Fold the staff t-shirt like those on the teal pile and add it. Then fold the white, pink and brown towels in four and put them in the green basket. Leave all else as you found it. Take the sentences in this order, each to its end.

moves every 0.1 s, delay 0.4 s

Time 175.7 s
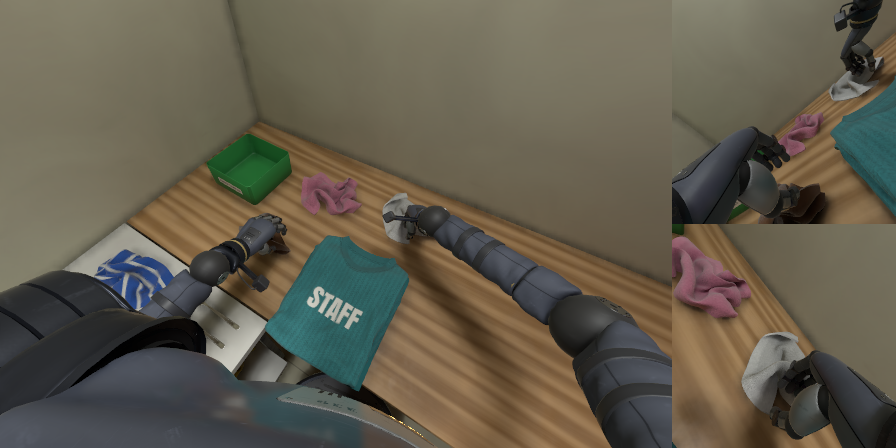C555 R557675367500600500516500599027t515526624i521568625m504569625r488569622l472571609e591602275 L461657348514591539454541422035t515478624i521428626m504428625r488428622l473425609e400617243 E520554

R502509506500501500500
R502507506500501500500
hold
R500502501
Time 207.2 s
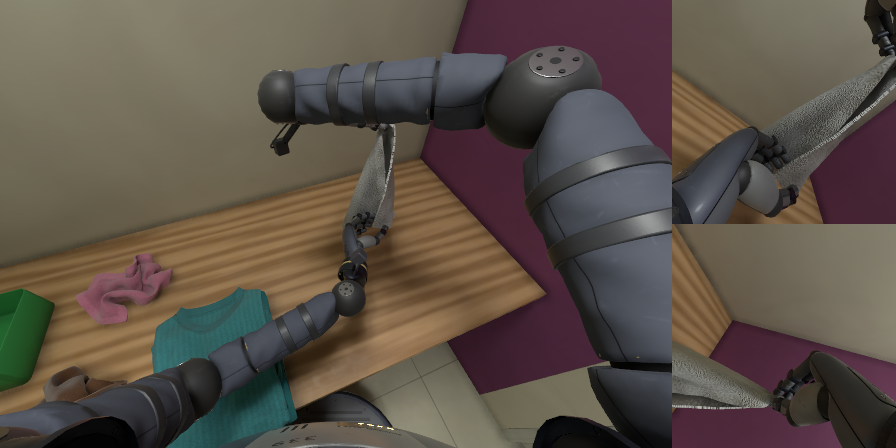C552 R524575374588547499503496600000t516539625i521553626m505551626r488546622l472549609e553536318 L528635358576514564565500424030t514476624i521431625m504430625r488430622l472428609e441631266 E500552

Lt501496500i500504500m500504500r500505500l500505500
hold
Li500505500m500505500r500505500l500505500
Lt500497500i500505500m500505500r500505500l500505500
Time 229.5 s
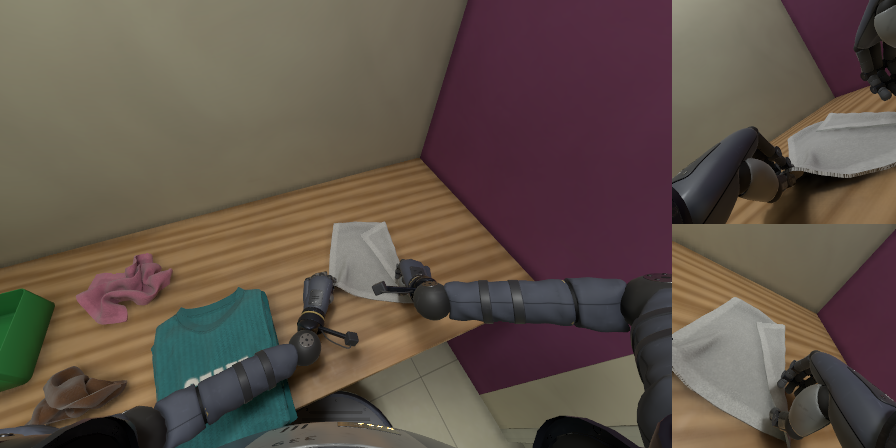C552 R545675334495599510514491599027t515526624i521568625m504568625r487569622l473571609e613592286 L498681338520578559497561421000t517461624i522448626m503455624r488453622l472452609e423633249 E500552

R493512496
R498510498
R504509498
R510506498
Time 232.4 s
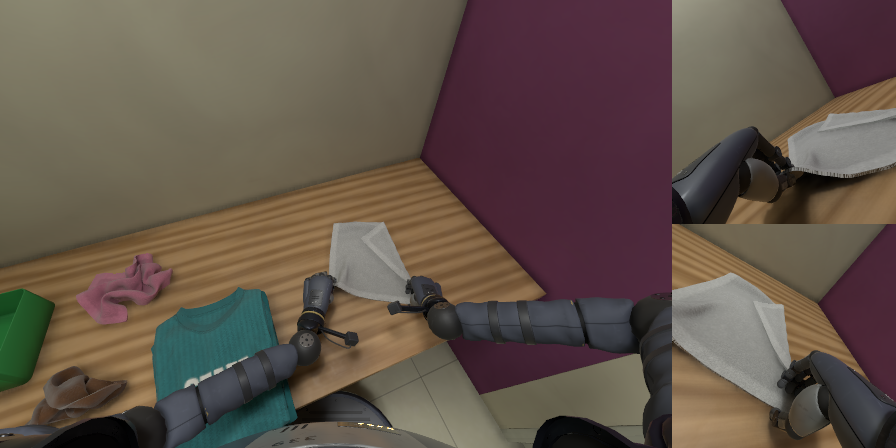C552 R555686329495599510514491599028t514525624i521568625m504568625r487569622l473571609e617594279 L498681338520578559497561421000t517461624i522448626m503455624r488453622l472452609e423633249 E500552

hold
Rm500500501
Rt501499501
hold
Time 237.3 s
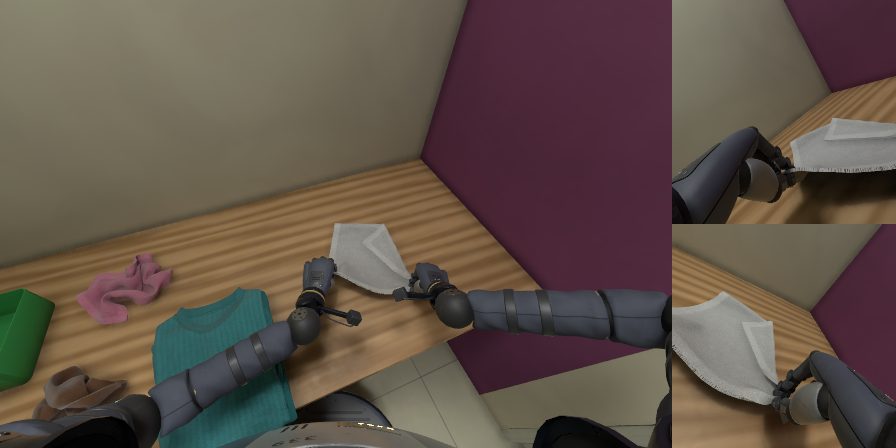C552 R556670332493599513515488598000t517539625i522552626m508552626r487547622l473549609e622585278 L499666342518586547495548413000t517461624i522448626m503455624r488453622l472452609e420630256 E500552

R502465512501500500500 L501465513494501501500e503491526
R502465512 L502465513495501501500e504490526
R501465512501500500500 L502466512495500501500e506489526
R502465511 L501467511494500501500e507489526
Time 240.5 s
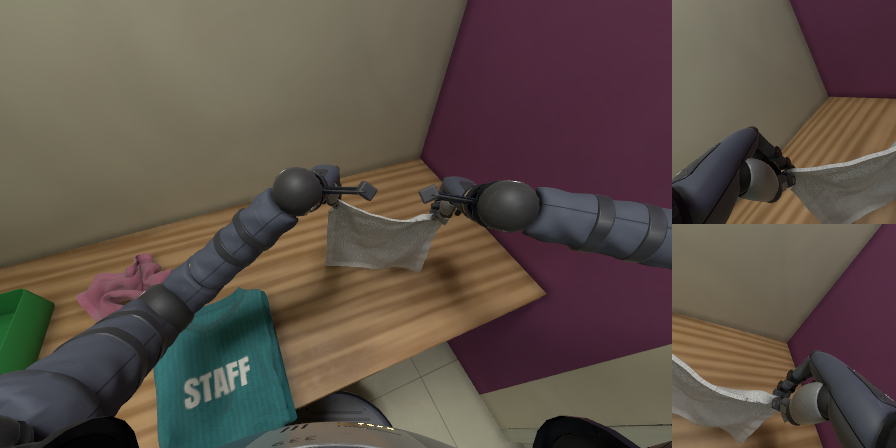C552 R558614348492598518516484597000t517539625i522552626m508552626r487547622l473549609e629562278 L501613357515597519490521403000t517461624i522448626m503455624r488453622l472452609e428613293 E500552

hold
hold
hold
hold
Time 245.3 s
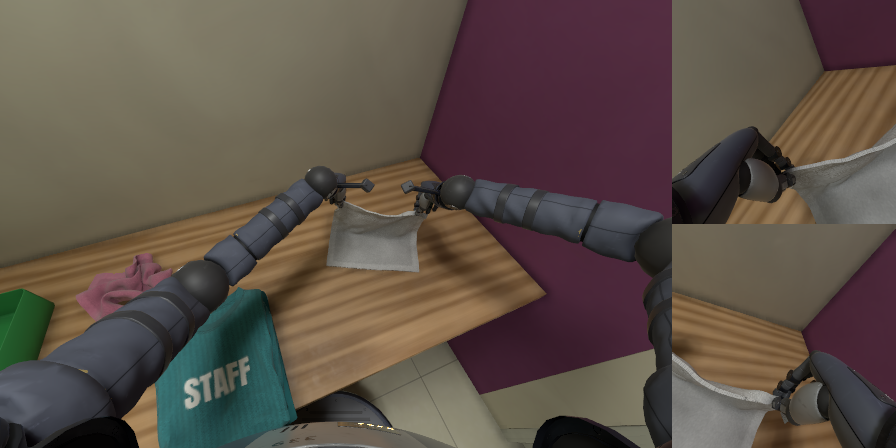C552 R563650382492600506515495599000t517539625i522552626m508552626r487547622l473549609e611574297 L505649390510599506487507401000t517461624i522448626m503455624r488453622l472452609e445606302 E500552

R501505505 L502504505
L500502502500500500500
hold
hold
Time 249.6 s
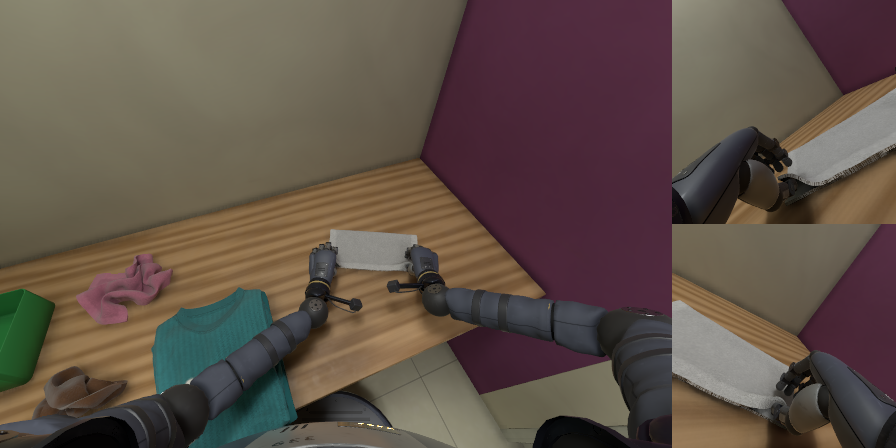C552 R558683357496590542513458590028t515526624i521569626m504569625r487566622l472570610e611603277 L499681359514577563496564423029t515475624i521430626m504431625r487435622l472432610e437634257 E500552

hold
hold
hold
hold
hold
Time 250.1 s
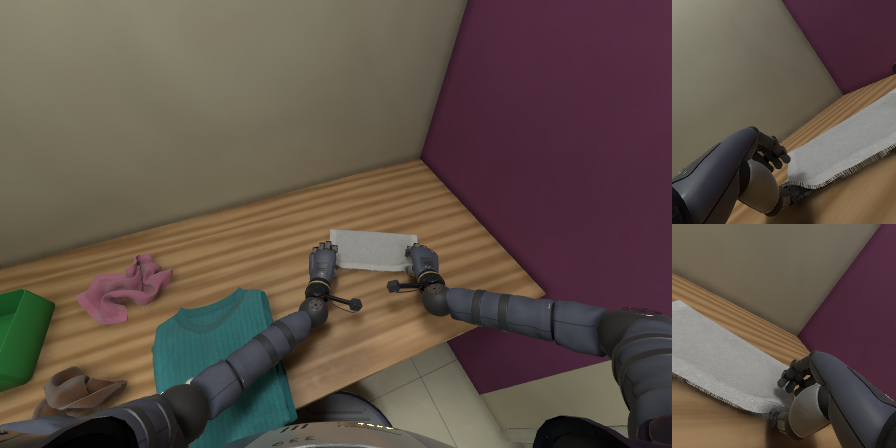C552 R558683357496590542513458590030t515524624i521570625m504570625r488570622l473572609e611603277 L499681359514577563496564423030t515476624i521431625m504430625r488430621l472428610e437634257 E500552

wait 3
L499501499
R499500500 L498501497
R498499499 L498500495
R498499498 L498500495
R499498498 L498500495
R500497497 L498500495
R501496496 L498499494
R501496496 L498498493
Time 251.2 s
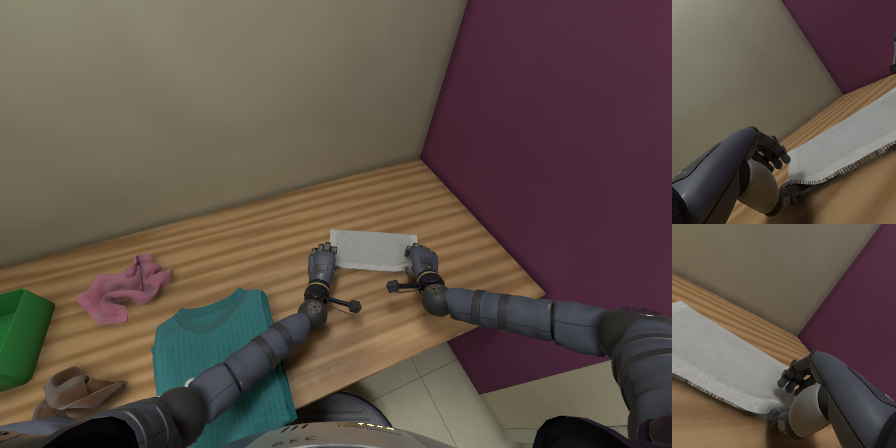C552 R558682357496590542513458590030t515524624i521570625m504570625r488570622l473572609e611603277 L499681358514577563496564423030t515476624i521431625m504430625r488430621l472428610e436634255 E500552

R501494495 L498498493
R502493494 L498498494
R502492494 L498497494
R503492494499500499500 L499496494498502501500e492500497
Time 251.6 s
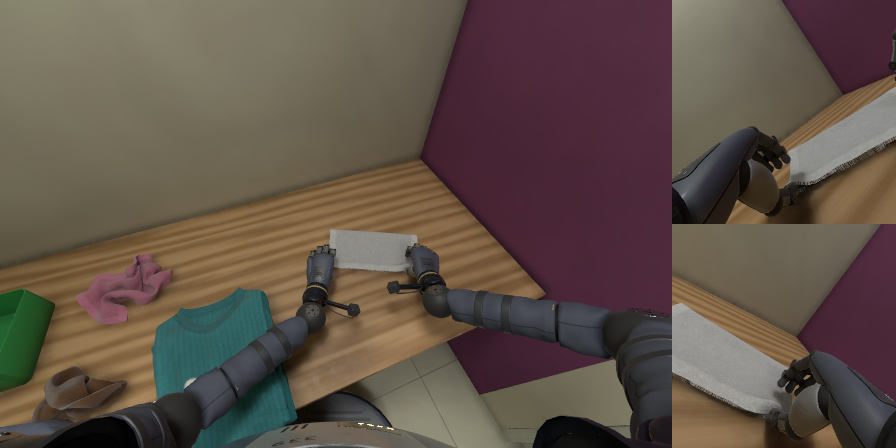C552 R558681355496590542513458590030t515524624i521570625m504570625r488570622l473572609e612602276 L498681355514577563496564423030t515476624i521431625m504430625r488430621l472428610e435634253 E500552

R504489492497500498500 L499493494495504503500e488499499
R506487490496500497500 L500490494492506505500
R507484489495500497500 L500486494491507505500
R509483487495500497500 L501483495491508505500
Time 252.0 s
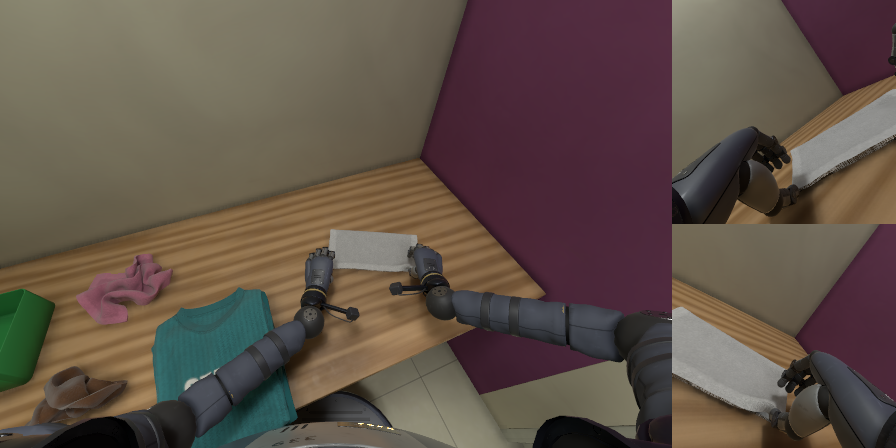C552 R559677352497591542512459590030t515524624i521570625m504570625r488570622l473572609e615600275 L497679352515577562495563422030t515476624i521431625m504430625r488430621l472428610e432634251 E500552

R511482486495500497500e514481496 L501483496491508506500
R512482485495500497500 L501483497491509506500
R512483485495500498500 L501484499491511505500
R512484484495499500500 L501486501492513504500
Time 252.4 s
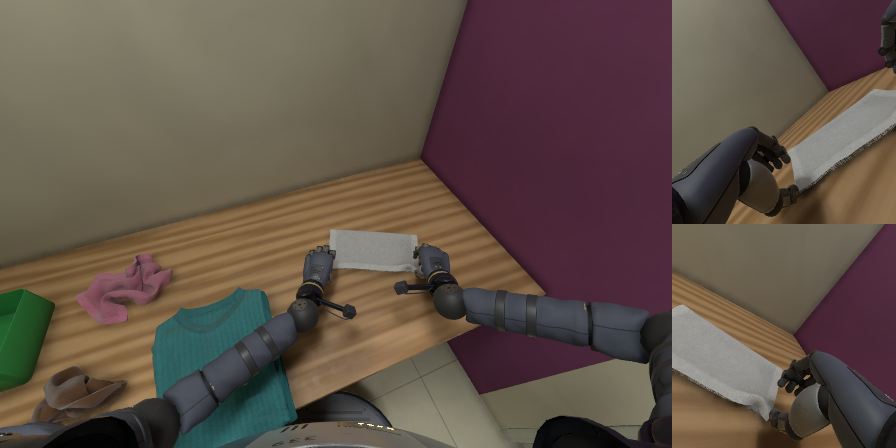C552 R562670348501593536511464593030t515524624i521569625m504570625r488570622l473572609e620594273 L497674350514585550483552417030t515476624i521431625m504431625r488430621l472428610e425632253 E500552

R513484483496498500500 L503486502492515504500
R513485483496498500500 L505486503493515504500
R513487483496499500500 L506487505493515504500
R514487483496499500500 L507488506493514504500
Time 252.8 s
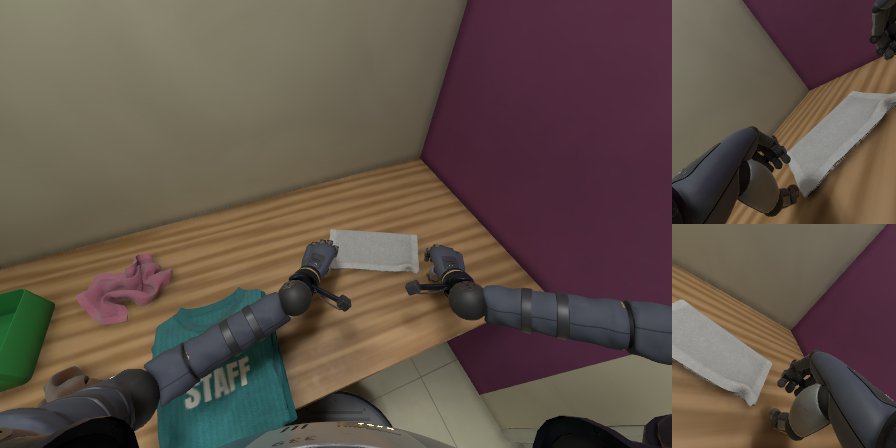C552 R568663340503596529510471595030t515524624i521569625m504570625r488570622l473572609e627586269 L497667349514592537466540415030t515476624i521431625m504431625r488430621l472428610e415626265 E500552

R514488483496499501500 L507488507494513503500
R513488484497499501500 L507489506495512503500
R512489485497499500500 L507490506495511503500
R511490485497499500500 L506491506495509502500
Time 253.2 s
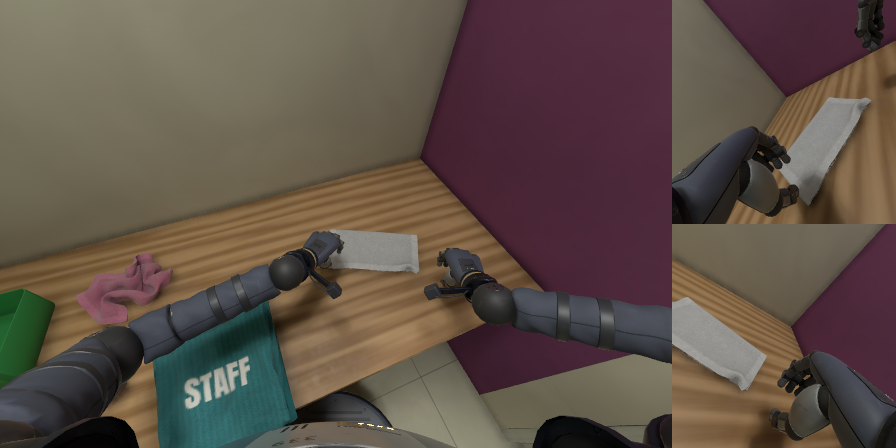C552 R573657333503597523507476597030t515524624i521569625m504570625r488570622l473572609e633578262 L500661350515596525445529421030t515476624i521431625m504431625r488430621l472428610e409616280 E500552

R510492487498499500500 L506492506496508502500
R509494489498499500500 L505493505497507502500e502482518
R505497494 L504496503498505501500
R502499498 L501499501
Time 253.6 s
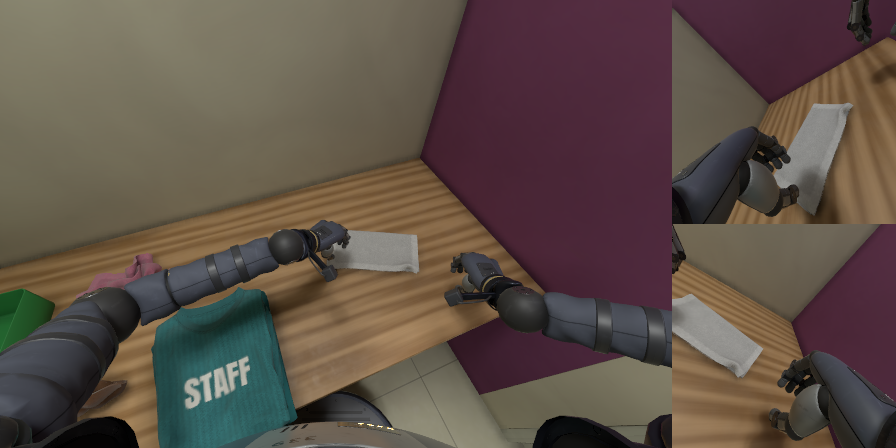C552 R578652326502598519506481598030t515524624i521569625m504570625r488570622l473572609e636570255 L503657352514598516432521430030t515476624i521431625m504431625r488430621l472428610e409606291 E500552

hold
hold
hold
hold
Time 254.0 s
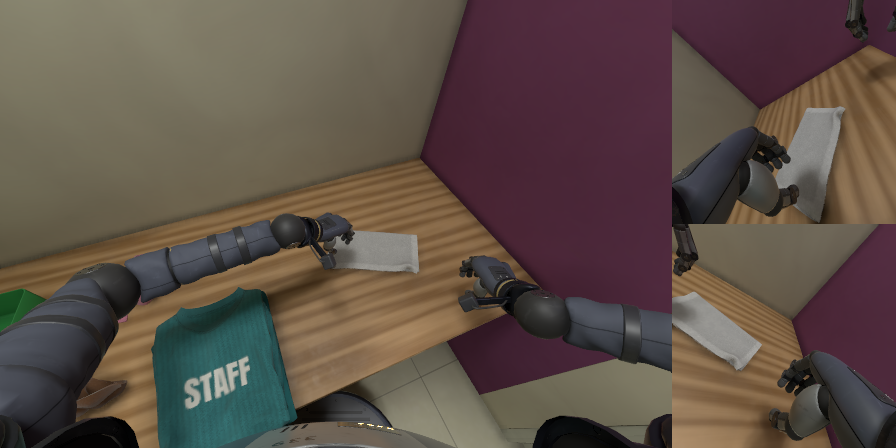C552 R581650323501598517505483598030t515524624i521569625m504570625r488570622l473572609e638567251 L504655354513598512427517434030t515476624i521431625m504431625r488430621l472428610e409601296 E500552

R500500500e501501500 L500500500e499502501
Re501503498 Le498505502
Re501505496 Le498506502
Re502506495 Le498507503
Re502507495 L500499500e497509503
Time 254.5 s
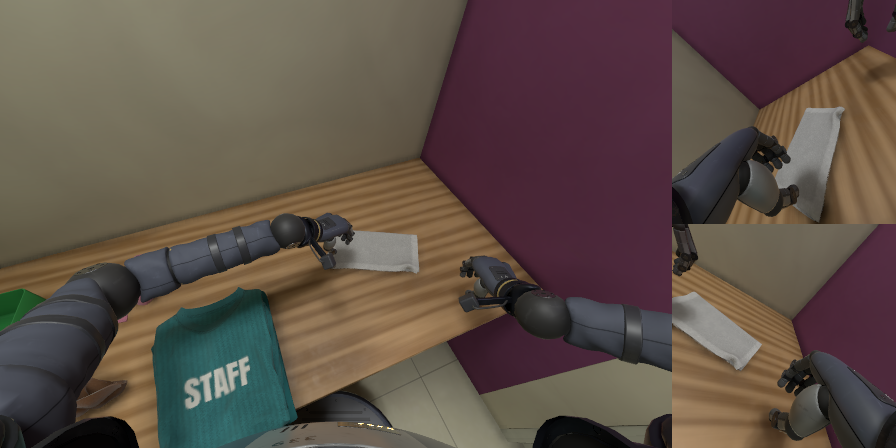C552 R581649323501598517505483598030t515524624i521569625m504570625r488570622l473572609e638566251 L504654354513598512427518434030t515476624i521431625m504431625r488430621l472428610e409601296 E500552

Re502509494 Le497510504
Re502510493 Le497510504
Re502511492 Le497511504
Re502512492 Le497512504
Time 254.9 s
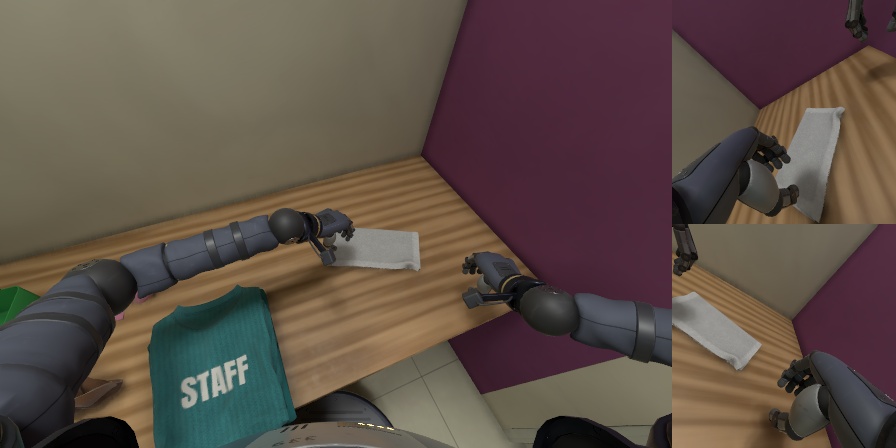C552 R581645323502598517505483598030t515524624i521569625m504570625r488570622l473572609e638563250 L504650354513598512427518434030t515476624i521431625m504431625r488430621l472428610e409599296 E500552

Re501512492 Le498512505
Re501513492 Le498512505
Re501514492 Le498512505
R500500500e501514492 Le498512505
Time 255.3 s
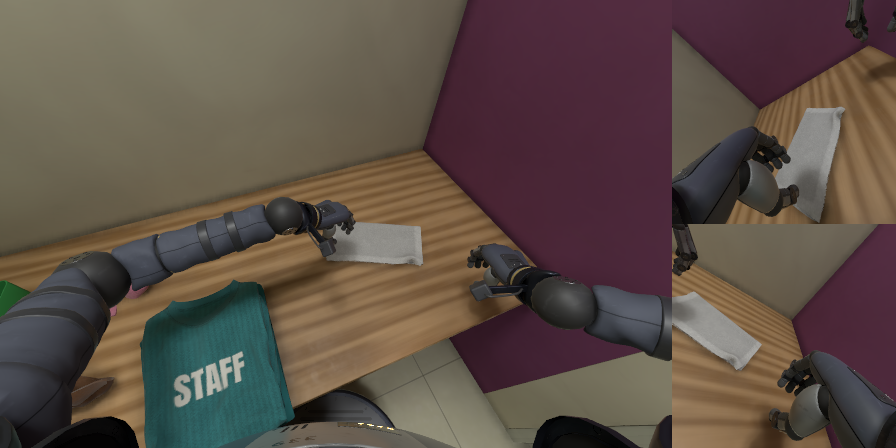C552 R581636323501598517505483598030t515524624i521569625m504570625r488570622l473572609e639560246 L504640354513598512427518434030t515476624i521431625m504431625r488430621l472428610e407596298 E500552

Re501514493 Le499512505
Re501514493 Le499511505
Re500514494 Le499510504
R500501500e500512495 L500501500e499509504
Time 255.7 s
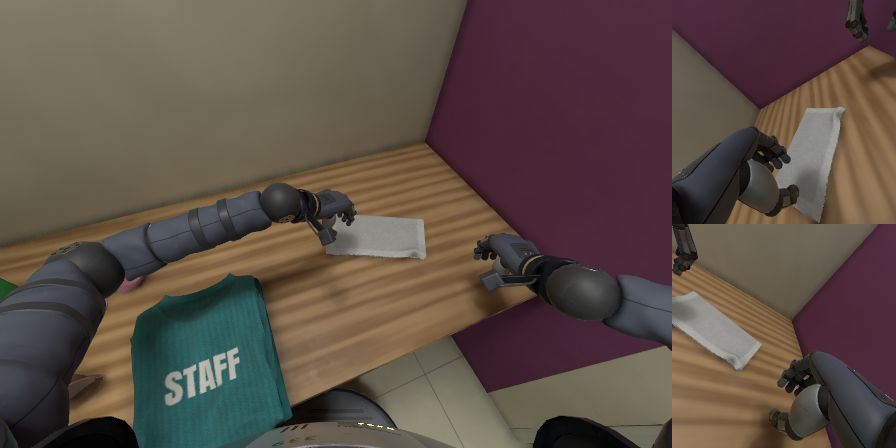C552 R581626323501598517505483598030t515524624i521569625m504570625r488570622l473572609e640557243 L504631354513598512427518434030t515476624i521431625m504431625r488430621l472428610e406592300 E500552

R500501500e500510496 Le500507503
Re500508497 Le500506502
hold
Re500504499 Le500503501
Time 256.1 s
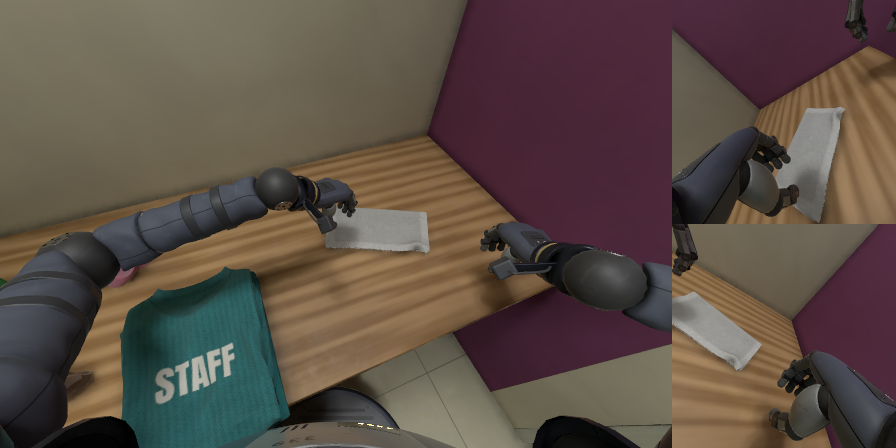C552 R581618323502598518505482598030t515524624i521569625m504570625r488570622l473572609e640554240 L504623354513598512427517434030t515476624i521431625m504431625r488430621l472428610e406588302 E500552

hold
hold
hold
hold
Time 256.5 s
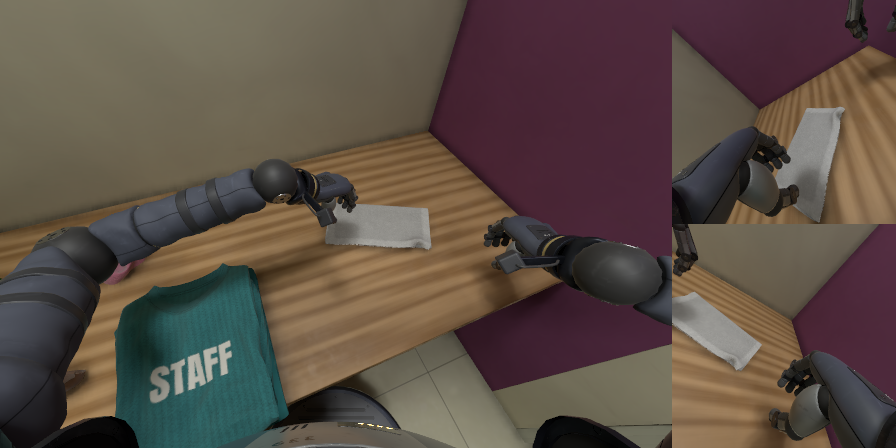C552 R581615323501598517505483598030t515524624i521569625m504570625r488570622l473572609e640554239 L504620354513598512427518434030t515476624i521431625m504431625r488430621l472428610e406587303 E500552

L504502502500503501500t500504500i500496500m500496500r500495500l500496500
L509502506499506501500t500506500i500494500m500494500r500494500l500494500
L514502508499508501500
L515503509499510502500
L516505510500511502500
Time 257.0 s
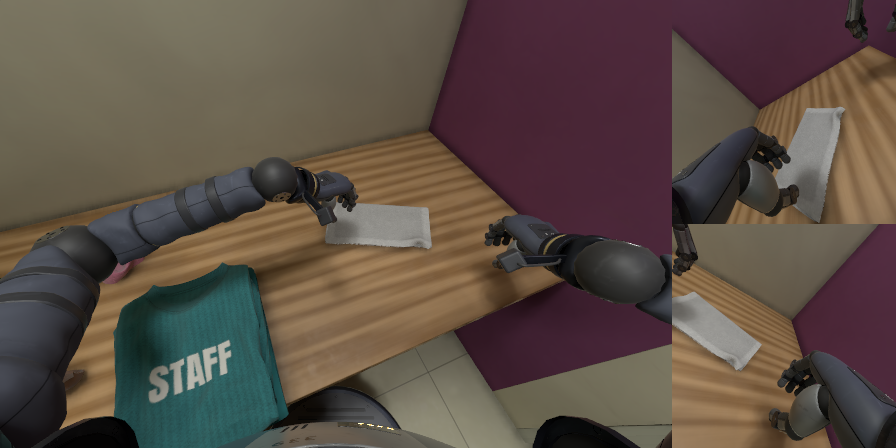C552 R581615323502598517505483598030t515524624i521569625m504570625r488570622l473572609e640554239 L504620354513598512427517434030t515476624i521431625m504430625r488430621l472428610e406586304 E500552

L517507511500512502500
L518510510499514503500
L518512511499515503500
R500501500 L518514511499515503500
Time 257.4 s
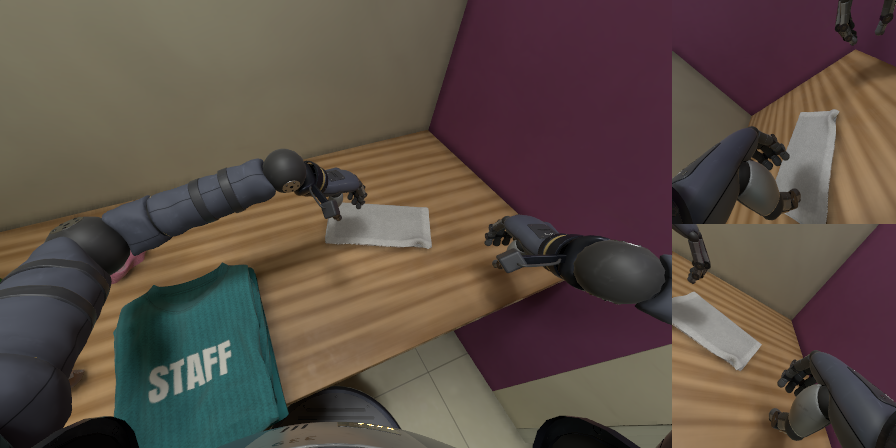C552 R581615323502598517505483598030t515524624i521569625m504570625r488570622l473572609e640554239 L510621357512599509418514444042t515481624i521425625m504425625r488425621l472422610e413584308 E500552

L518516510499515503500
L517517509499516503500
L516518509499516503500
L514519508499516502500
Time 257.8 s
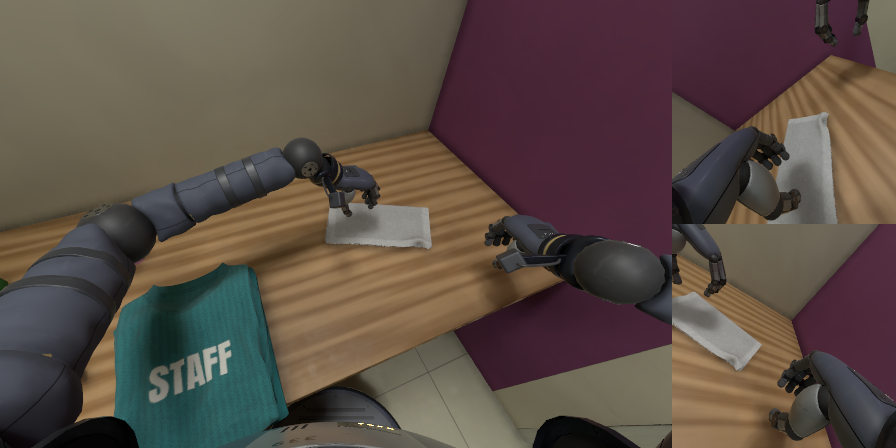C552 R581615323502598517505483598030t515524624i521569625m504570625r488570622l473572609e640554239 L518625362509599505408510462042t515482624i521425625m504425625r488424621l472422610e424583312 E500552

L513519506499515502500
L511520505500512503500
L510521504500510503500
L508521503500508502500e528497500
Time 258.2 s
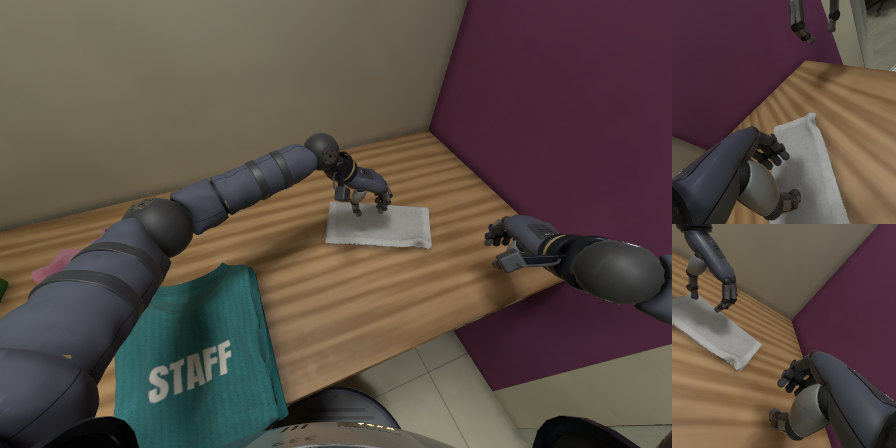C552 R581615323502598517505483598030t515524624i521569625m504570625r488570622l473572609e640554239 L525632366505600501401505485042t515482624i521425625m504425625r488424621l472422610e439584315 E500552

L507521503501506501500e525495501
L505519503501505501500e523495499
L504516502501505501500e523496497
L502510501e514497499
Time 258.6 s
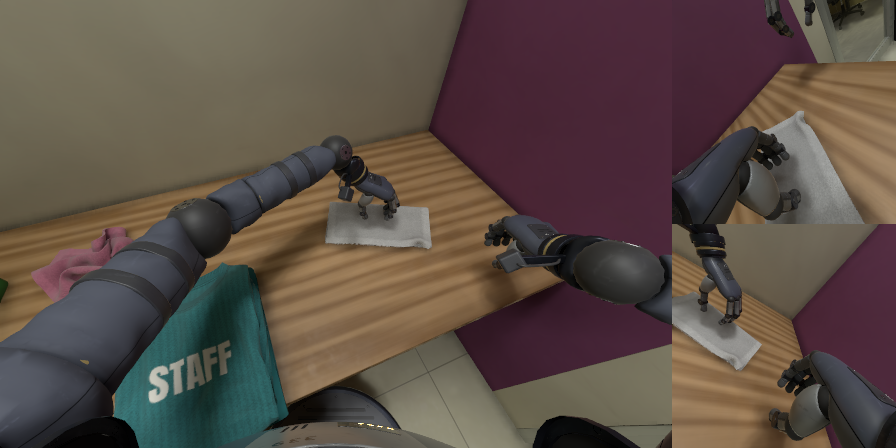C552 R581615323502598517505483598030t515524624i521569625m504570625r488570622l473572609e640554239 L530641367502600499400502502042t515482624i521425625m504425625r488424621l472422610e453584315 E500552

Le504500500
hold
hold
hold
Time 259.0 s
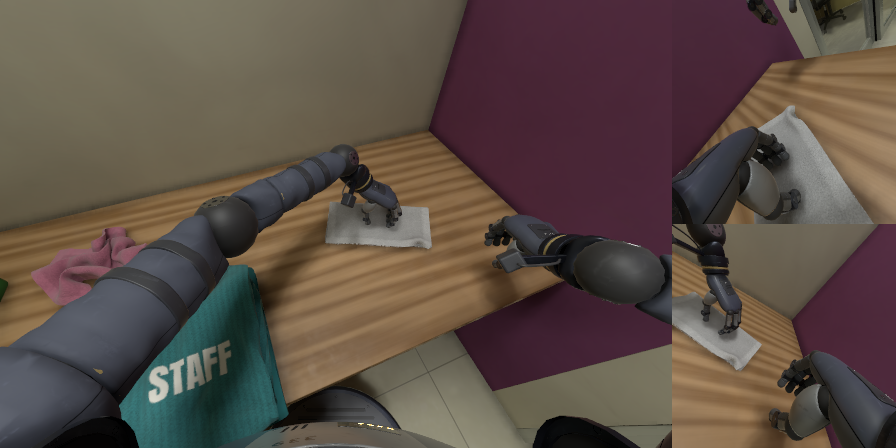C552 R581615323502598517505483598030t515524624i521569625m504570625r488570622l473572609e640554239 L532648368500600500401500510042t515482624i521425625m504425625r488424621l472422610e461582314 E500552

hold
hold
L500500499
hold
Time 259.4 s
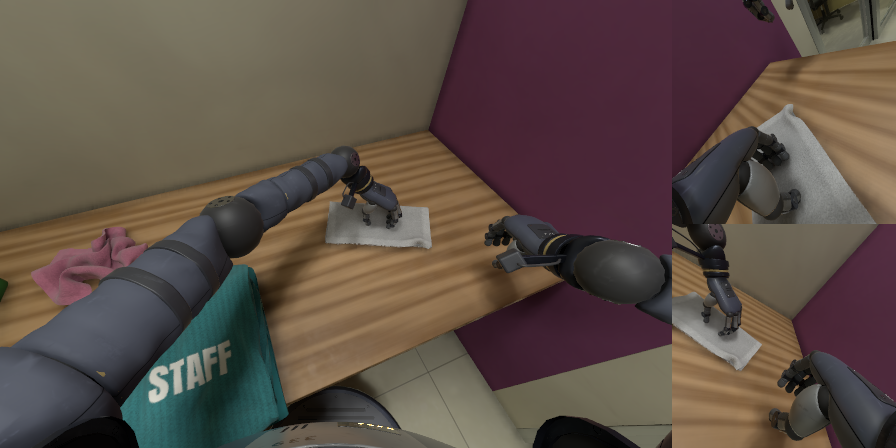C552 R581615323501598517505483598030t515524624i521569625m504570625r488570622l473572609e640554239 L532648369500600500401500510042t515482624i521425625m504425625r488424621l472422610e461582314 E500552

hold
hold
L500501500
L500504500
L500506500
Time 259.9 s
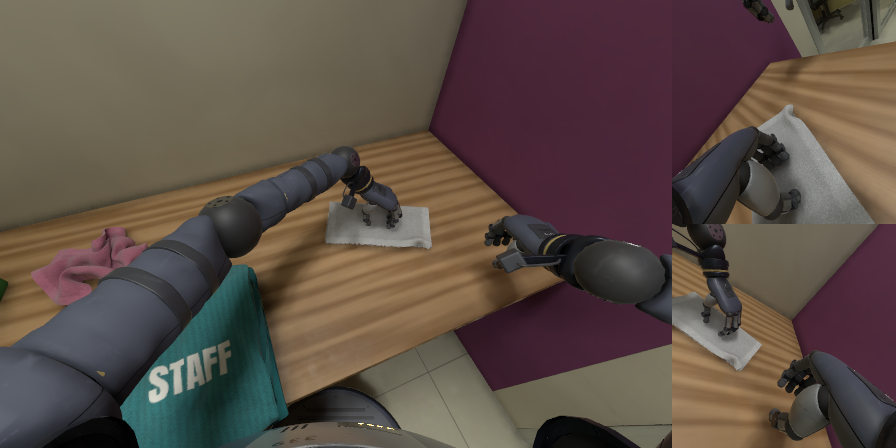C552 R581615323501598517505483598030t515524624i521569625m504570625r488570622l473572609e640554239 L532648368500600500401500510042t515482624i521425625m504425625r488424621l472422610e461583314 E500552

L500505500
hold
L500502500
L500503500
L500503500m501500500
L500503500
